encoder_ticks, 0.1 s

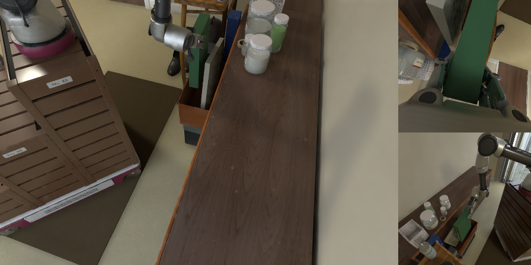R joints 15 62 126 -54 -59 -10, 812 -94 679, 58 56 -59, -70 71 -2, 50. Camera 353 -948 1386, 28 49 -83, 88 -48 1
2217,2756,3486,1436,1382,1934,50

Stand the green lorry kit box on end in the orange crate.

2217,2811,3467,1461,1346,1902,40
